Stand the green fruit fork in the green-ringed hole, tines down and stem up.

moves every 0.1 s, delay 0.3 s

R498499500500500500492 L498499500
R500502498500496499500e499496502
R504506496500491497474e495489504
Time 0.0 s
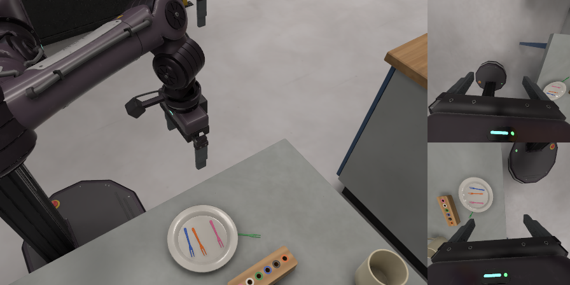C552 R488647366500600500446500584110e439571310 L486629460500600500554500416110e412560479

R509512492499483495500e492481508 L497500501
R514517488498476493470e492483508
R517520486497472492500e496493504
R519520485496470491479e500499501
R520519485495470491500
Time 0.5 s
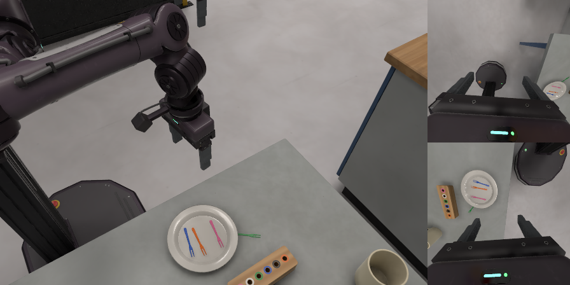C552 R492652363505600500431504572077e437566312 L486629460500600500554500416110e412560479

R520518486494470491479
R519518487493471492500
R519517487492471492479
R519517487491471492500
R519516487490472492500
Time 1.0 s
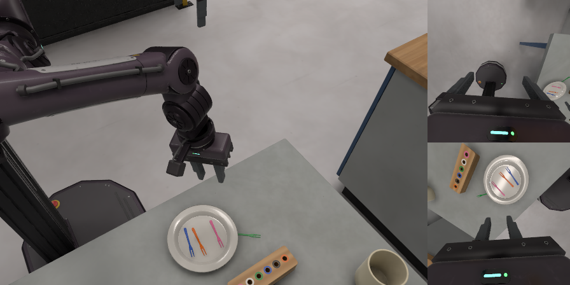C552 R503663355521598498405521523031e435564313 L486629460500600500554500416110e412560479

R518516488490472492500
R517516489489472492500
R517515490488472492500
R515515490487473492500
R514515491486474492500
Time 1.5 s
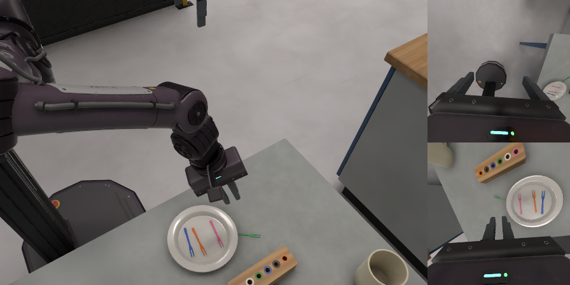C552 R514673348536593497412533466014e439565313 L486629460500600500554500416110e412560479

R514515493485474493500e515506504
R512515494484474493500
R510515495483474493500
R508516495482475493500
R507516496482476493500
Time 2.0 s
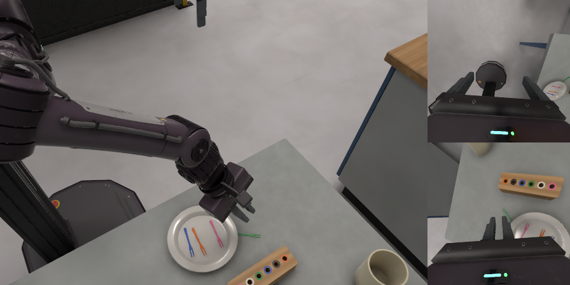C552 R523682343551586495446527420014e444567315 L486629460500600500554500416110e412560479

R505517498485480494500
R504517498489487496500
R502515499494493498500
R500511500
R499505500
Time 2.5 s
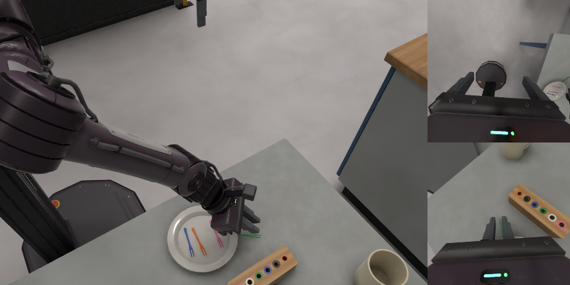C552 R528692341563578494487503401014e451573316 L486629460500600500554500416110e412560479

R498501500
R498500500
hold
hold
hold
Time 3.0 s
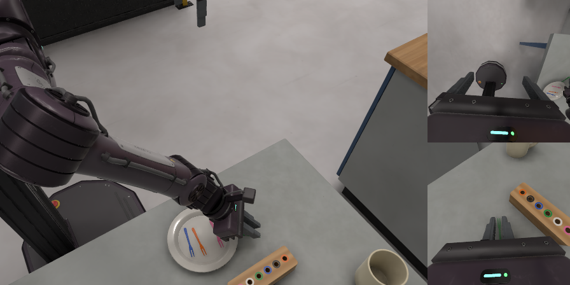C552 R529696340564577494491500400014e454577315 L486629460500600500554500416110e412560480

hold
R498498501
R497497501
hold
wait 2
R499500499
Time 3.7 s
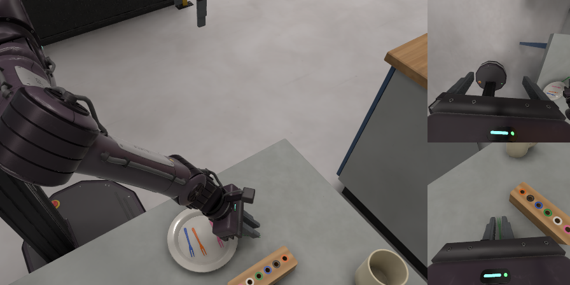C552 R528696341564577494491500400014e454577315 L486629460500600500554500416110e412560479

R499502498
R499504497
R499504497500499499500
R499503497
R499503497
R498503497
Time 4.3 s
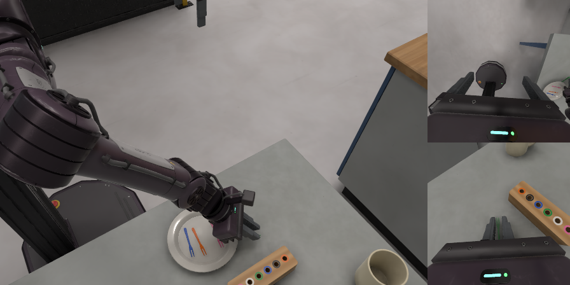C552 R529697340564577494491500400014e454578315 L486629460500600500554500416110e412560479

R498503497
R499504498
R499504499
R499504500
R499503500
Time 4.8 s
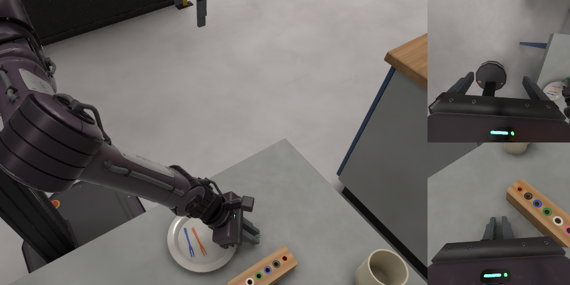C552 R529700338564576495492500400014e454580314 L486629460500600500554500416110e412560479

R498504500
R498499500
hold
hold
hold
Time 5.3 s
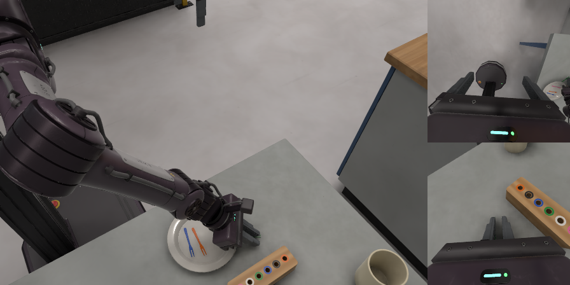C552 R529701338565576495492500400014e455582314 L486629461500600500554500416110e412560479

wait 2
R499500501
R500501500
R503502499
R508502498
R513502497
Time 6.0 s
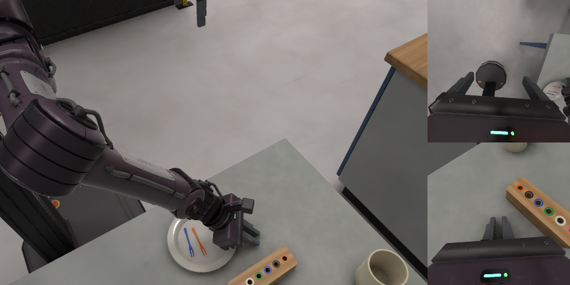C552 R529701338565576495492500400014e455581314 L486629460500600500554500416110e412560479

R515502496500499501500
R513502496
R508501497
R504498498
R499494500
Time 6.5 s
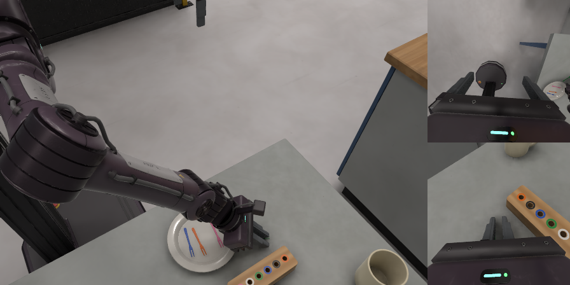C552 R535701337564576495492500400014e455584313 L486629461500600500554500416110e412560479

R486491505
R474490510
R472494510499501500500
R478499508
R487502504
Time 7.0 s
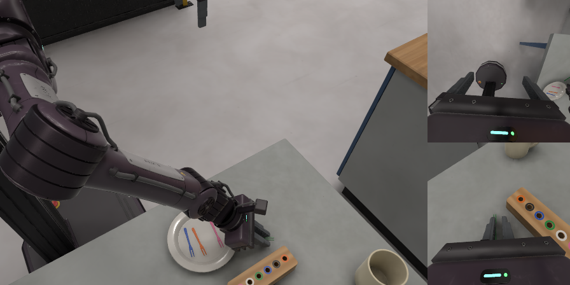C552 R533700337564577495492500400014e455582314 L486629460500600500554500416110e412560479

R495502501
hold
hold
R498498501
hold
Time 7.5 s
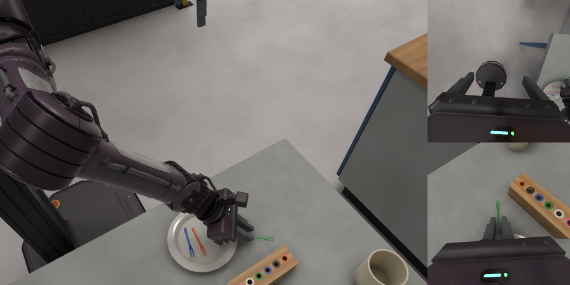C552 R525700340564577494492499400014e454579315 L486629460500600500554500416110e412560479

hold
hold
hold
hold
R500500500501501499500
R501501500
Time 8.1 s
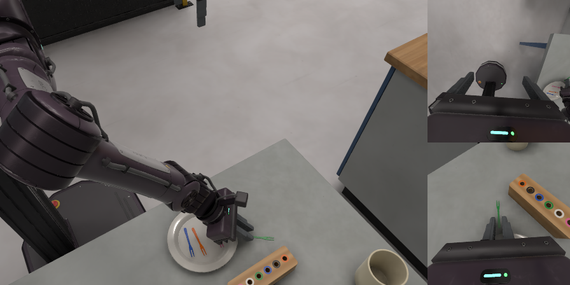C552 R525700340564577494492499400014e454579315 L486629460500600500554500416110e412560479

R500502500
R499503501
R499504501
R499503500
R498501500
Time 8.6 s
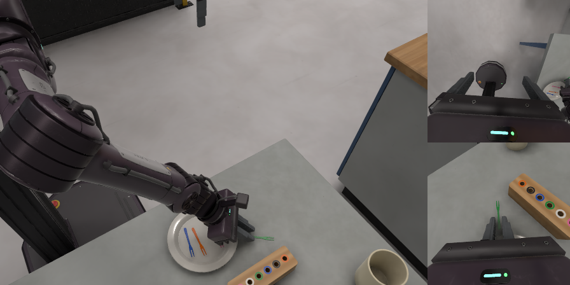C552 R526700340564577494491500400014e454580314 L486629460500600500554500416110e412560479

hold
hold
R498501500500500500486
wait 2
R498501500500500501500
hold
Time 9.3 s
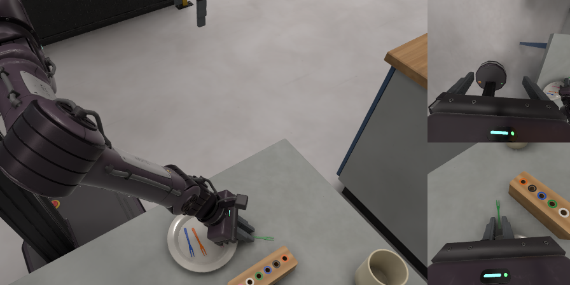C552 R526702340565576494491500400014e455582314 L486629460500600500554500416110e412560479

hold
hold
hold
R499490500499499500500
R499479500497497501500
R500471499488492502500
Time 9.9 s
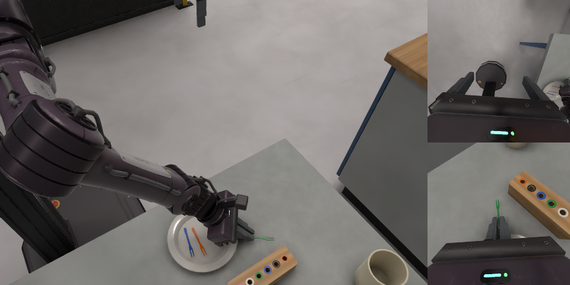C552 R526702340564576494490500400005e455582314 L486629460500600500554500416110e412560479

R499470498479485504500
R499471496475482505500
R500474495475482506500
R500477493475482507500
R500479491476482508500
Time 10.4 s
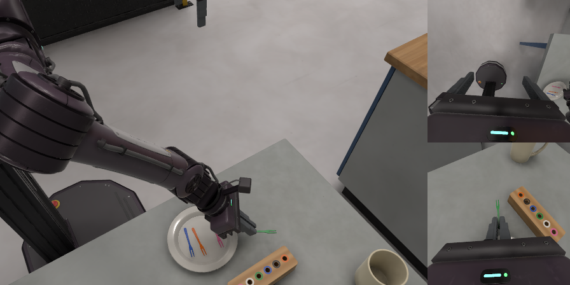C552 R526691339563577489504482402005e453572317 L486629460500600500554500416110e412560479

R500480490476482509500
R499482489476482510500e508485520
R499485488477482510500e509486522
R500487488477482511500e509490519
R500489487477483512500e506498508
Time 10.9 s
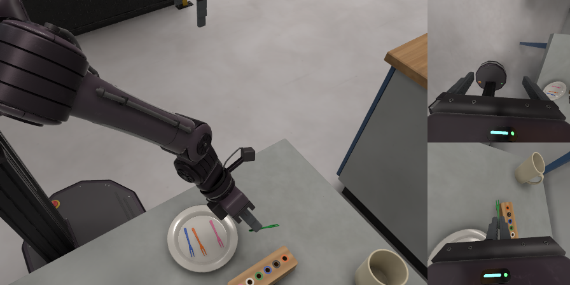C552 R527680336559577475537447424005e453562325 L486629460500600500554500416110e412560479

R499491486478483513500e506502504
R498493486479483514500e506505501
R499494486478483514500e509503506
R498497486478483515500e511506506
R498498487479484516500e512507505
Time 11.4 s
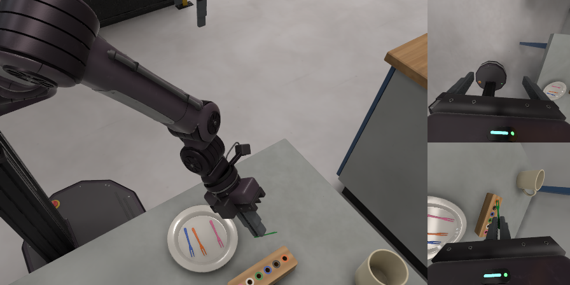C552 R527673328554574460572435475005e456557332 L486629461500600500554500416110e412560479

R499500488480484517500e513507508
R498501488480484518500e513510505
R497502489480485518500e515511507
R497504490481485518500
R498505492485488515500
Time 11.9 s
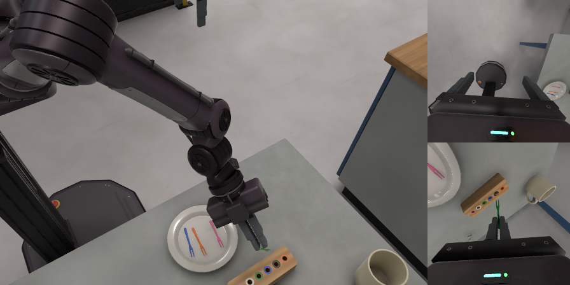C552 R527672321547570447588459525005e461559335 L486629460500600500554500416110e412560479

R498505495490492511500
R498506497495496506500
R499506498
R499504499
R498501500500500500500
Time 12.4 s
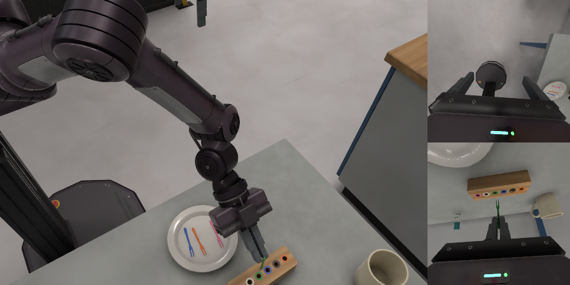C552 R527675316541565436585498553005e468563342 L486629461500600500554500416110e412560479

hold
hold
R498499500
hold
hold
hold
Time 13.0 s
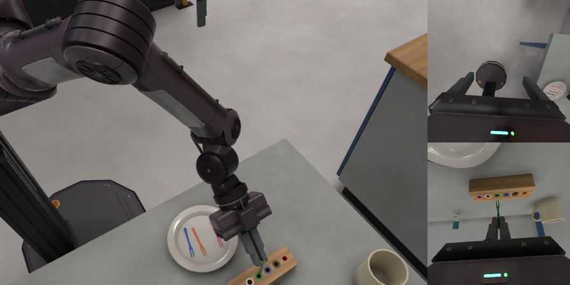C552 R527677315541565436584500554005e470564342 L486629460500600500554500416110e412560479

R499500501
R499502501
R498503500
R498503500
R499504500
R499504500
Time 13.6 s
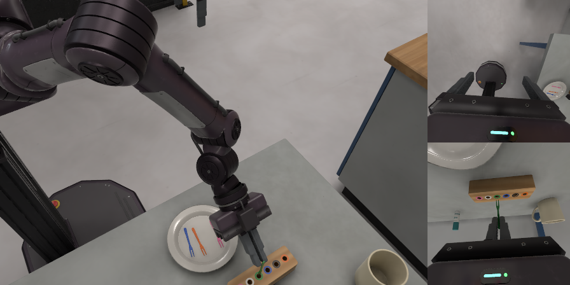C552 R527678315541565436584500554005e470565342 L486629460500600500554500416110e412560479

R499503501
R498503501
R498504500
R499504500
R499504500
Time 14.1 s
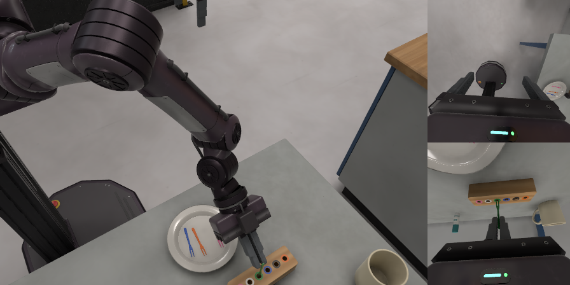C552 R527681315541565436584500554005e471567342 L486629460500600500554500416110e412560479

R498504500
R498503500
R499503501
R499504501
R498504500
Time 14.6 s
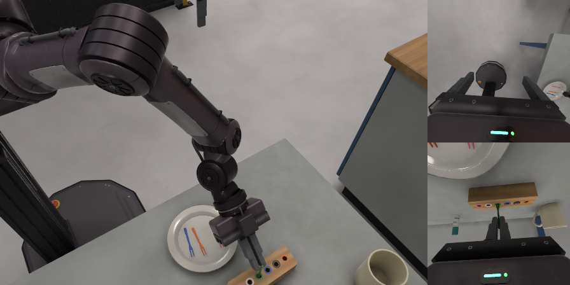C552 R527683315541565436584500554005e473569342 L486629460500600500554500416110e412560479

R498503500
R498503500
R499503500
R499503500
hold
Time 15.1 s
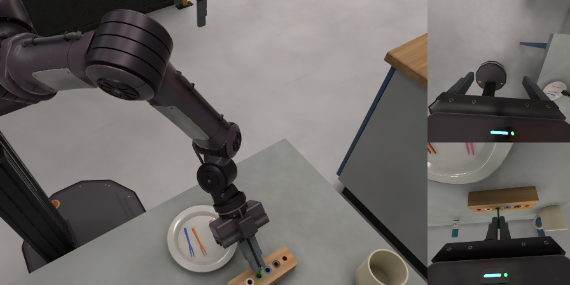C552 R527686315541565436584500554005e474571342 L486629460500600500554500416110e412560479

hold
hold
R498499500500500500519
hold
hold
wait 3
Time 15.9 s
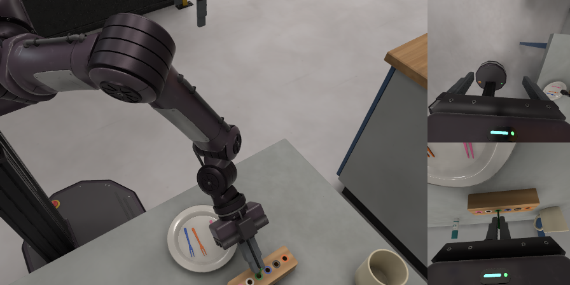C552 R527688315541565436584500554005e475573342 L486629460500600500554500416110e412560479

R497496503500500500540
R495490507500500500540
R492482512500500500532
R488474517
R485470521e489483499
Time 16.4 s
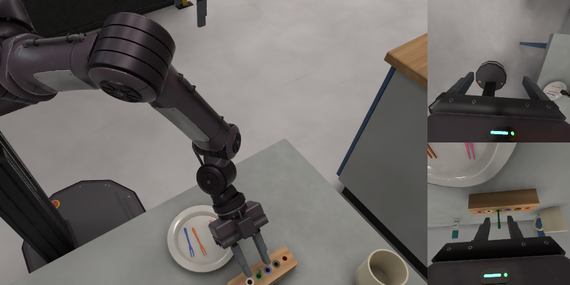C552 R526687316541565436584500554045e475572343 L486629460500600500554500416110e412560479

R485469522e487487492
R487473518e490490494
R490480513
R494488508
hold
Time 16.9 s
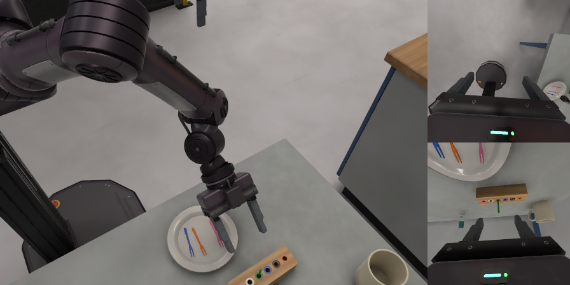C552 R521674325541565436584500554070e469564342 L486629461500600500554500416110e412560479

R499498501
hold
hold
hold
hold
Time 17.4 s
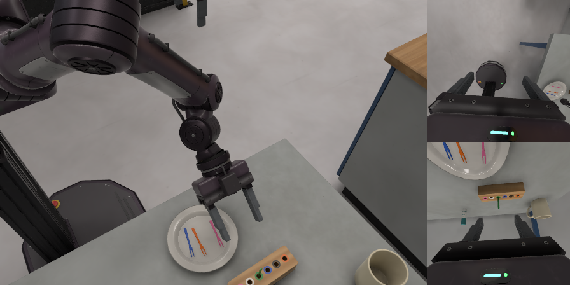C552 R518669329541565436584501554070e466560342 L486629460500600500554500416110e412560479

hold
hold
hold
hold
hold
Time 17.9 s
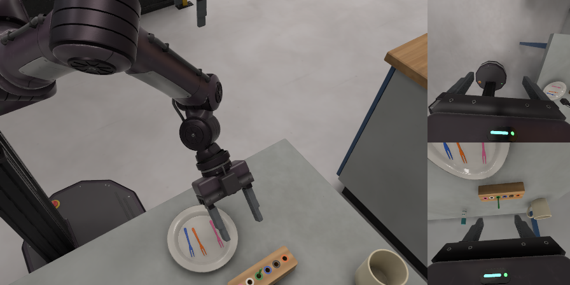C552 R518669329541565436584501554070e466560342 L486629460500600500554500416110e412560479

hold
hold
hold
hold
hold
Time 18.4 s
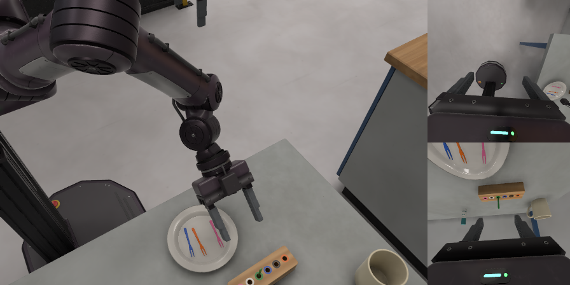C552 R518669329541565436584501554070e466560342 L486629460500600500554500416110e412560479

done
